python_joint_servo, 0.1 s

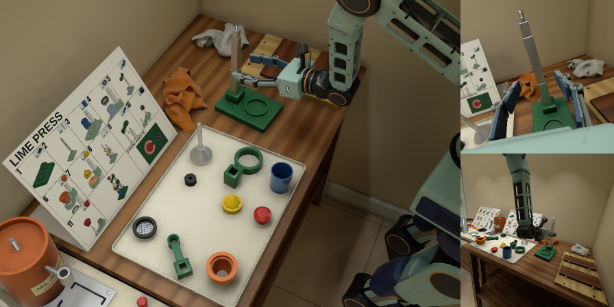R joints -11 61 -16 122 -6 -79 14, 652 2 168, 96 11 -25, 11 -99 0, 77. Torso joints 417. Base. Camera 34 836 1100, 39 -48 -78, -77 -64 1
arm.servo_j([-0.197, 1.061, -0.279, 2.132, -0.112, -1.373, 0.249])
arm.gripper.move(0.077)
torso.move(0.417)
base.move(0.000, 0.000, 0.000)

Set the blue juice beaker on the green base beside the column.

arm.servo_j([-0.255, 0.997, -0.231, 2.271, -0.018, -1.348, 0.217])
